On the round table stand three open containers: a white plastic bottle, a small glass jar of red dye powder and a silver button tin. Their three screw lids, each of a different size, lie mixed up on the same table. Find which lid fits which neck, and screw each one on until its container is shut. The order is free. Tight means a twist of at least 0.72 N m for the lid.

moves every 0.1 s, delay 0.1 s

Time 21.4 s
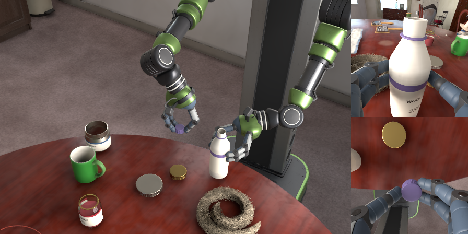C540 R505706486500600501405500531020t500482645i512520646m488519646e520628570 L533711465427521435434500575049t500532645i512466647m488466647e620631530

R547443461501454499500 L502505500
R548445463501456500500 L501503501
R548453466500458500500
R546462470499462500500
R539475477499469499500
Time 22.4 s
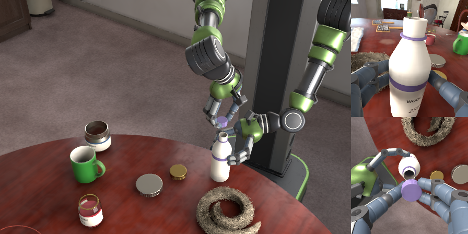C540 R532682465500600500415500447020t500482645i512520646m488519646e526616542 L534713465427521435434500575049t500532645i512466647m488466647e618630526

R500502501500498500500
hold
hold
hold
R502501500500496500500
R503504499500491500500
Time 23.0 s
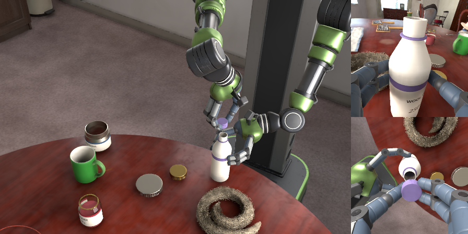C540 R532683465500600500416500445020t500482645i512520646m488519646e526615541 L534713465427521435434500575049t500532645i512466647m488466647e618630526

R504508498500484500500
R504513497500479500500
R503514498500477500500
R502514499500477500500
R500513501500476500500
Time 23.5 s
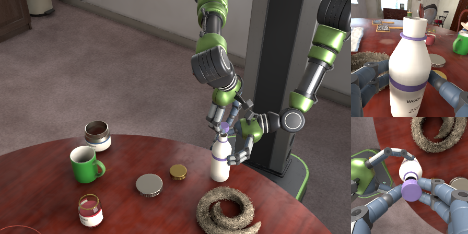C540 R533686464500600500429500430020t500482645i512520646m488519646e527612536 L534713465427521435434500575049t500532645i512466647m488466647e618630526

R500512502500473500500
R499512502500468500500
R499511502500469500500
R500509502500494500500
R501505501500526500500
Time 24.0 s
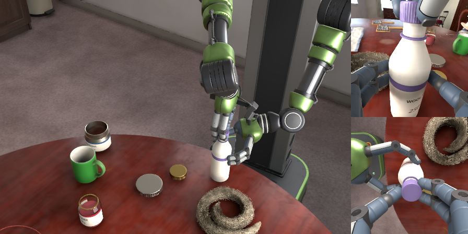C540 R533691464500600500455500411020t500482645i512520646m488519646e529607530 L534713465427521435434500575049t500532645i512466647m488466647e618630526

R501502500499553500500 L500499501
R501500500499567500500
R501500501500572500500i500492498m500490497
R501500501500574499500
R501500500500574499500
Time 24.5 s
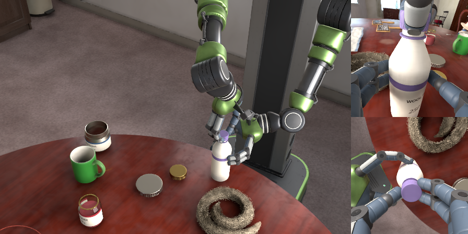C540 R533693463499600499417499444020t500482645i512520646m488519646e526612537 L534713465427521435434500575049t500532645i512466647m488466647e618630526

R500500500500575499500
R500500500499575499500
R500500500499575499500
R500500500499575499500
R499500500499574499500
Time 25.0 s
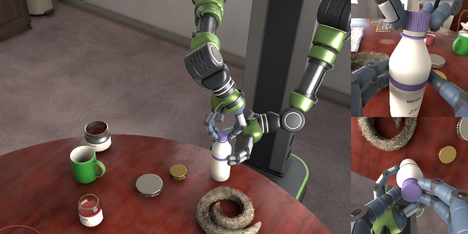C540 R533693463498600501407498537020t500482644i512520646m488519646e527623554 L534712465427521435434500575049t500532645i512466647m488466647e618630526

R499500500498572499500
R499500500498569500500
R500500500497553500500
hold
R501500500498515500500
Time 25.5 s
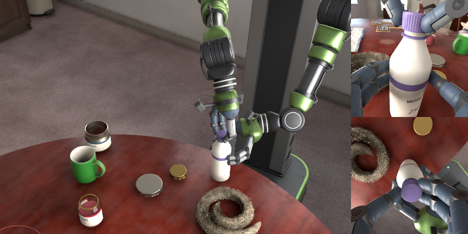C540 R533693463500600502473498596020t500482645i512520646m488519646e530627565 L534712465427521435434500575049t500533645i512466647m488466647e618630526

Rt500510497i500492498m500491497
Rt500507498i500494499m500493498
R500500501t500508498
Lt500485496i500512497m500512497
Rt500503499i500498499m500497499 Lt500475492i500520495m500520495
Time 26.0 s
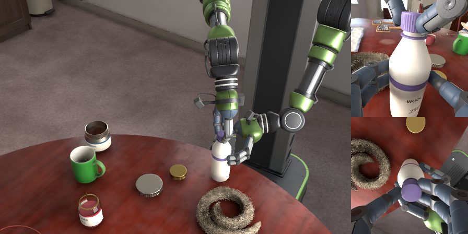C540 R533693463500600500486500599021t500482645i512520647m488519646e531627566 L534713465427521435434500575049t500533645i512466647m488466647e618630526

Rt500499500i500501500m500501500 Lt500468487i500527492m500526492
Rt500498500i500502500m500502500 Lt500468487m500527492
R500500501500499500500t500497500i500503500m500503500 Li500528492m500528492
R500500502500485500500t500497500i500504500m500504500
R500500502500466500500t500493500i500505500m500507500
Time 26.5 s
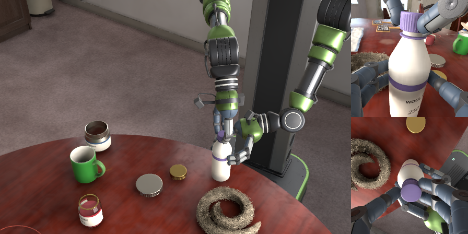C540 R533693463500600500485500599025t500479645i512522647m488521646e531627566 L534713465427521435434500575048t500531644i512466647m488466646e618630526

R500499502500447500500
R501499501500435500500i500503500m500504501
R501498500499428499500t500498500
R501498500499425499500
R501498500499424498500
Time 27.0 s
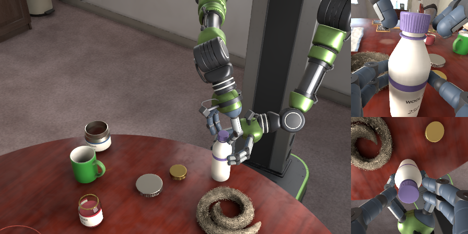C540 R533694463499600502431498572038t500472645i512527647m488528647e528625561 L534713465427521435434500575048t500531644i512466647m488466646e618630526

R501498501499424498500
R501498501500424498500
R501498502500424499500
R500498502501425499500
R501498503501425499500
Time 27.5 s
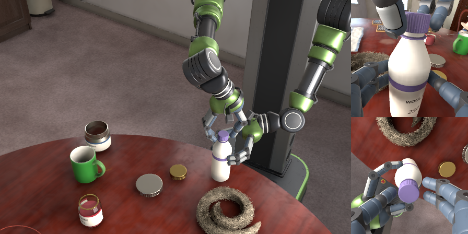C540 R533694463499600499402499480038t500472645i512527647m488528647e525617544 L534713465427521435434500575048t500531644i512466647m488466646e618630526

R501498503501425499500
R501497503501424500500
R501497503501436500500t500508500i500491500m500491500
R501497502501457500500t500512500i500488500m500487500
Rt500503500i500498500m500498500
